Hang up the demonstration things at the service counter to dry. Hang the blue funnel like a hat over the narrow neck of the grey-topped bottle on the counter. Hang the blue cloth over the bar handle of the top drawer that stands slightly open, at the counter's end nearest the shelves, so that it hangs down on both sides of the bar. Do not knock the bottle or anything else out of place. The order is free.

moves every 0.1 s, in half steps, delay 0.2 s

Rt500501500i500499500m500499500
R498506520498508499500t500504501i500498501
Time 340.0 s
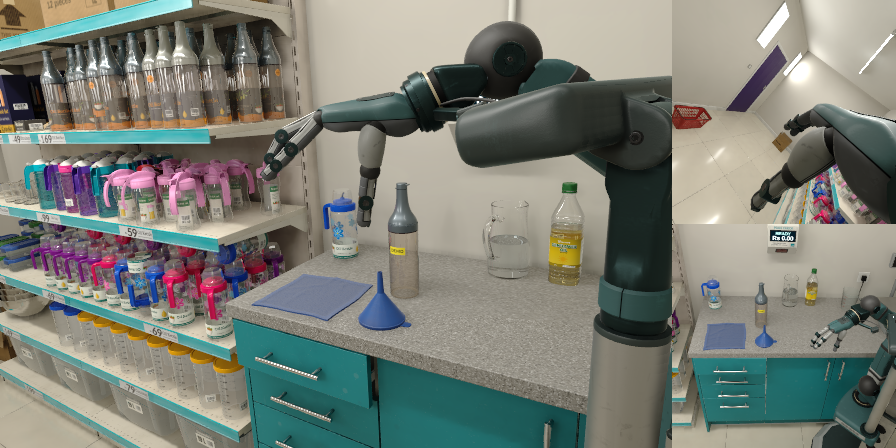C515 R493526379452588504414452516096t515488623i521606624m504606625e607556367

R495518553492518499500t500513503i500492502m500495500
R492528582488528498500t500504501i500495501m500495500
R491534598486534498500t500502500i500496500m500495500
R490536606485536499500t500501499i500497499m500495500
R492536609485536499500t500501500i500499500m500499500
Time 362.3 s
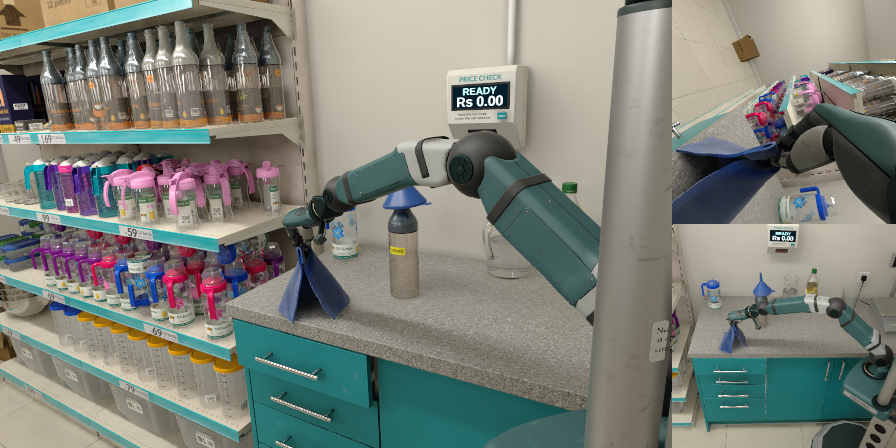C515 R473585529498585552417470546000t515538625i521553626m504549625e552528422

R468440483489512534500
R463444477488512536500
R459448470487508534500
R453468451489502526500
R449490437494496519500
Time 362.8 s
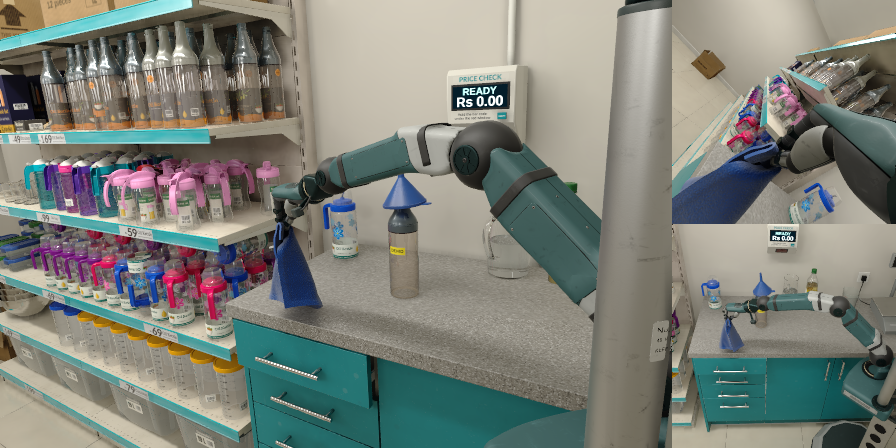C515 R464570524477587544436452560000t514538625i521553626m504549625e552524418

R452518434497492509500
R460540443499492504500
R476558465500494500500
R489566484
R499564497
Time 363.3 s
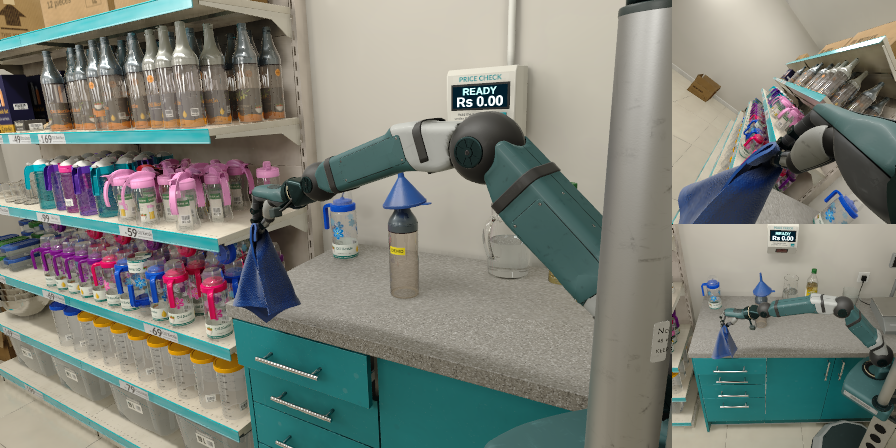C515 R452570509463585538442447561000t514539625i521553626m504549625e550521412

R501556503
R501534503
hold
hold
hold
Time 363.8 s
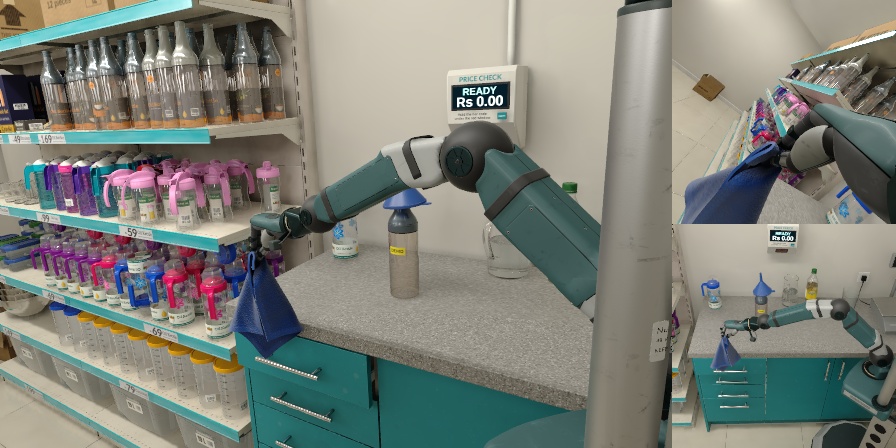C515 R450584508463585538441447561000t514539625i521553626m504549625e548524414

hold
hold
hold
hold
hold
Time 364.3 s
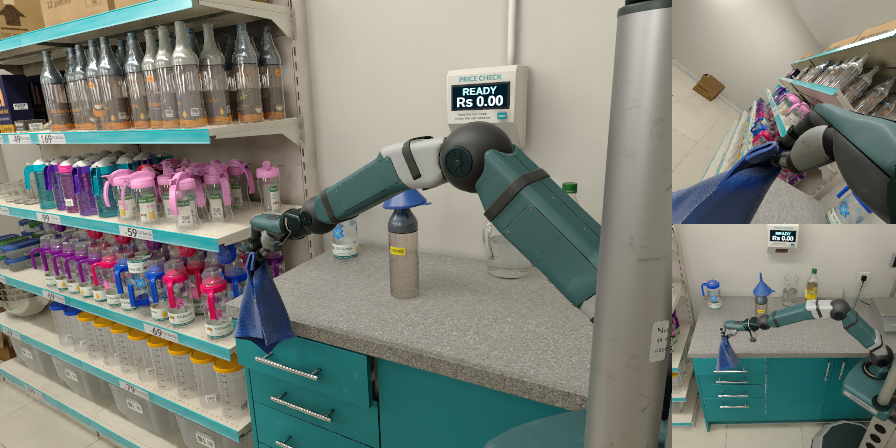C515 R451584508463585538441447561000t514539625i521553626m504549625e548524414

hold
hold
hold
hold
hold
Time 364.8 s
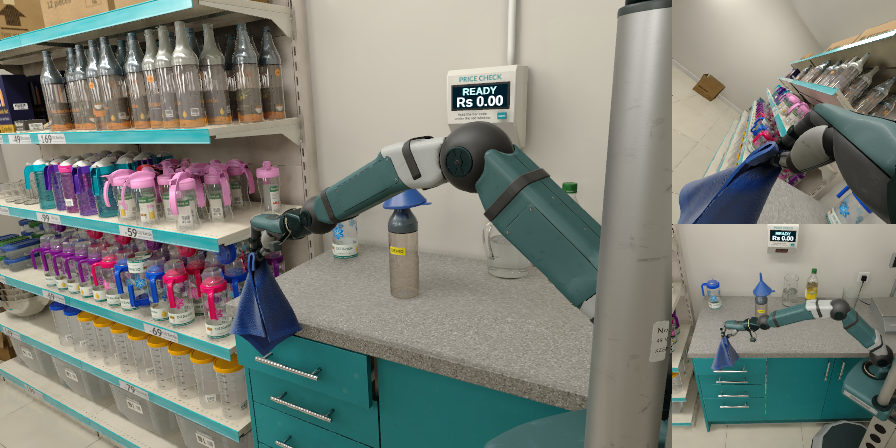C515 R451584508463585538441447561000t514539625i521553626m504549625e548524414

hold
hold
hold
hold
hold
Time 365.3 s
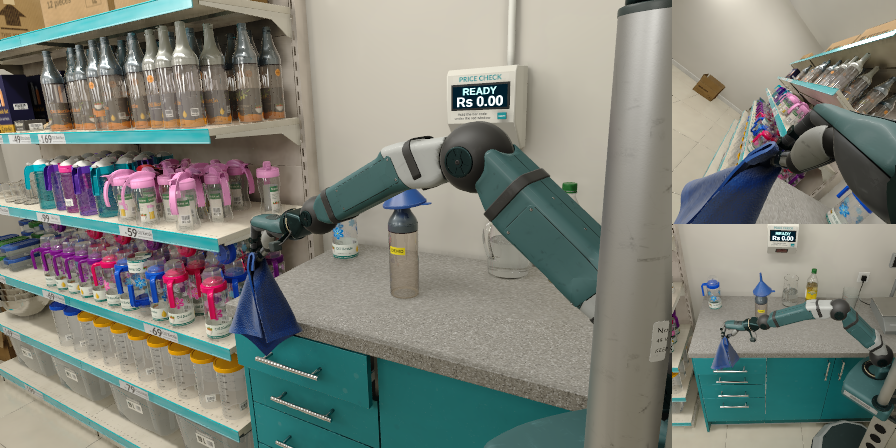C515 R451584508463585538441447561000t514539625i521553626m504549625e548524414

hold
hold
hold
hold
hold
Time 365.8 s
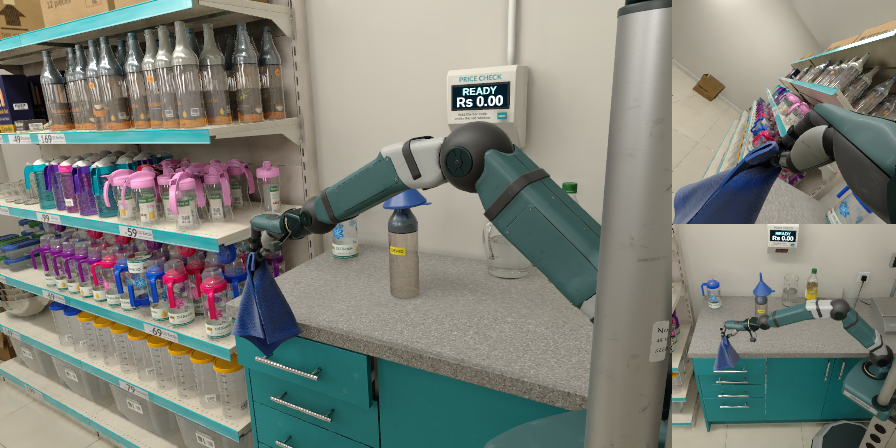C515 R451584508463585538441447561000t514539625i521553626m504549625e548524414

hold
hold
hold
hold
hold
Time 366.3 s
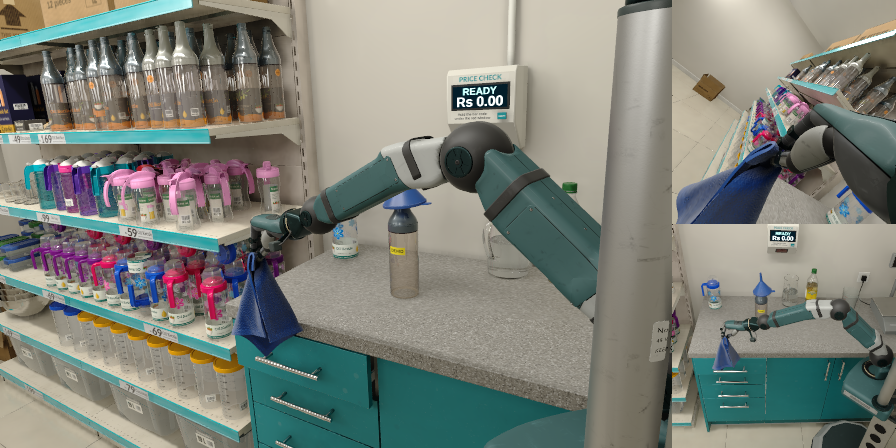C515 R451584508463585538441447561000t514539625i521553626m504549625e548524414

hold
hold
hold
hold
hold
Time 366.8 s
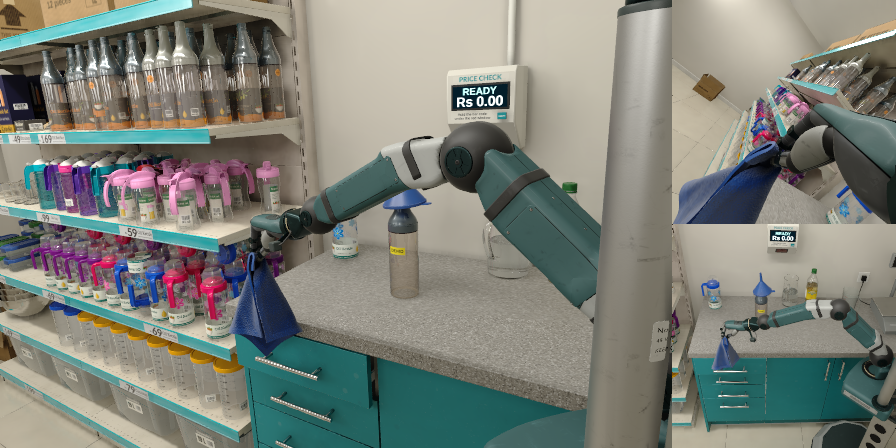C515 R451584508463585538441447561000t514539625i521553626m504549625e548524414

hold
hold
hold
hold
hold
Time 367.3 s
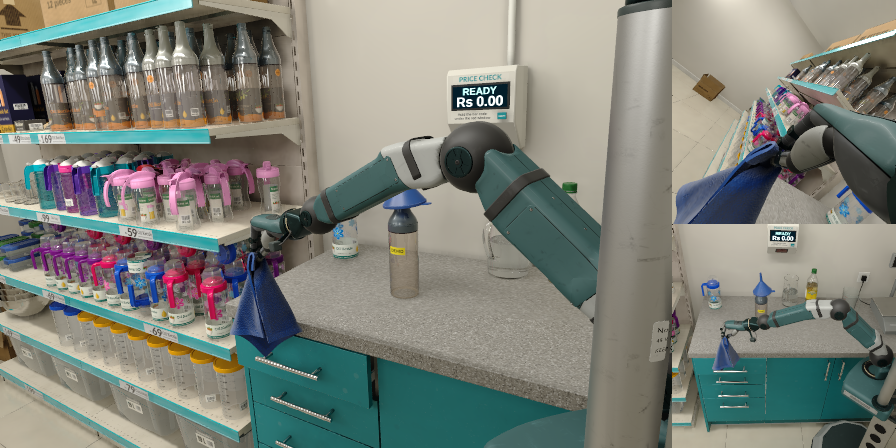C515 R451584508463585538441447561000t514539625i521553626m504549625e548524414

hold
hold
hold
hold
hold
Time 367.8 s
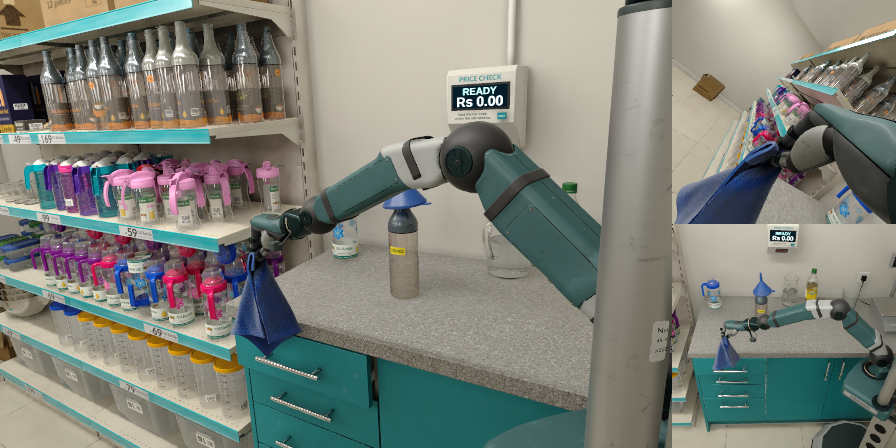C515 R451584508463585538441447561000t514539625i521553626m504549625e548524414

hold
hold
hold
hold
hold
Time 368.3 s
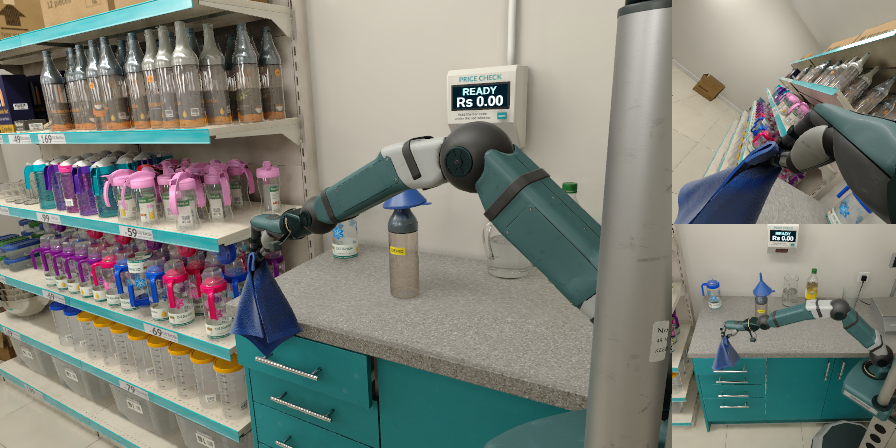C515 R451584508463585538441447561000t514539625i521553626m504549625e548524414

hold
hold
hold
hold
hold
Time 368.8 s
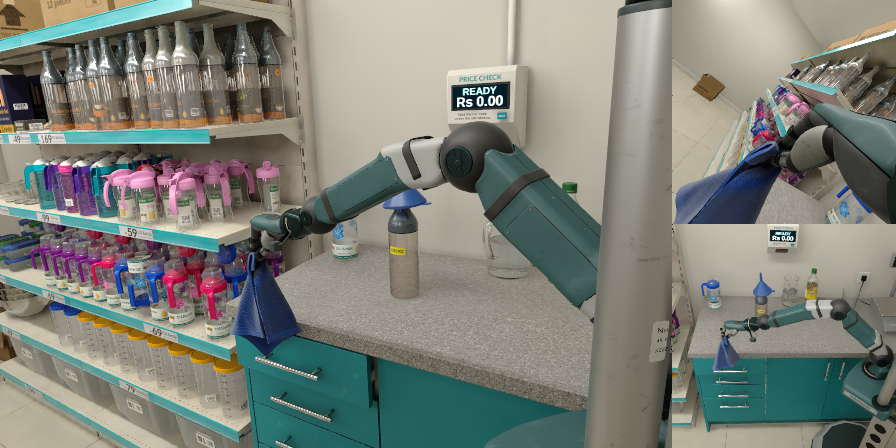C515 R451584508463585538441447561000t514539625i521553626m504549625e548524414

hold
hold
hold
hold
hold
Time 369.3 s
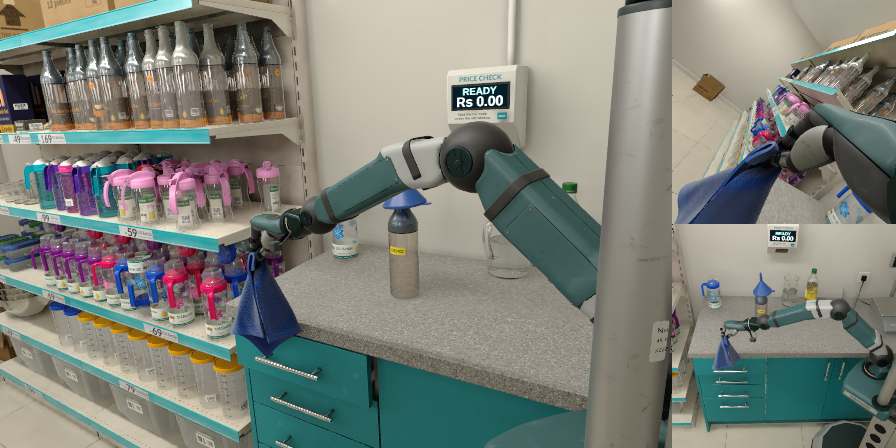C515 R451584508463585538441447561000t514539625i521553626m504549625e548524414

R513504519500504500500
R525508538500506500500
R532512549500508500500
R532510549500508500500
R533514547500508500500
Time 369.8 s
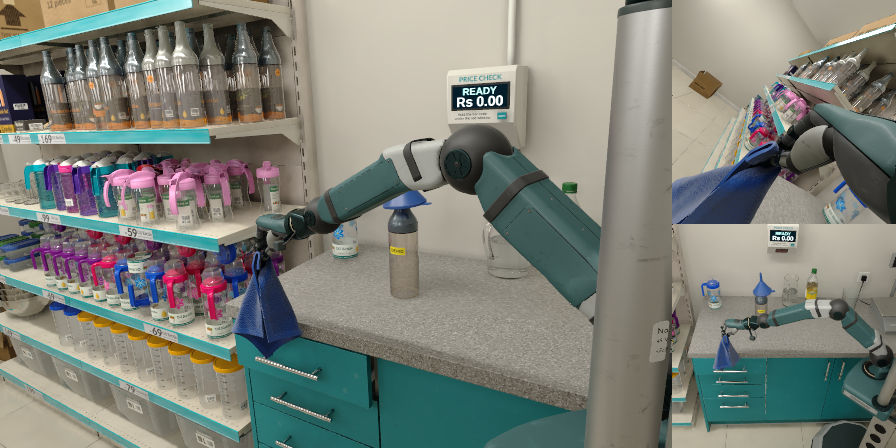C515 R454585513464585539442447562000t514539625i521553626m504549625e548525415

R532520544499508502500
R524534535499506502500
R515550520500504500500
R506558508
R503560503
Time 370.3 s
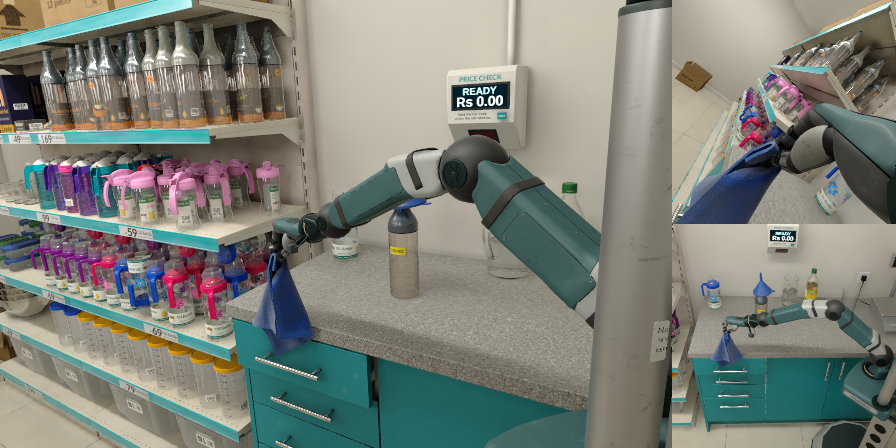C515 R461592523466585541447447566000t514539625i521553626m504550625e549529421

R502560501
R502562501
R500560500
R500558500
R499560497
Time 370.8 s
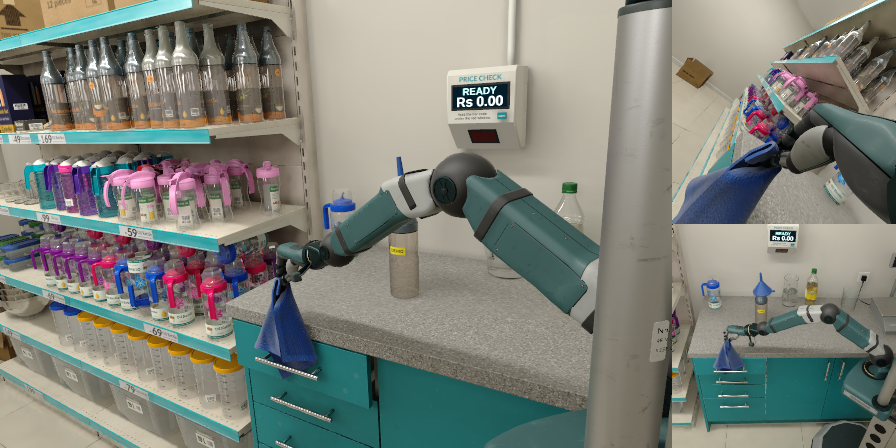C515 R461608524467585541447447566000t514539625i521553626m504550625e546536425

R497560495
R493558489500498500500
R489556484
R488556479500496500500
R486556479
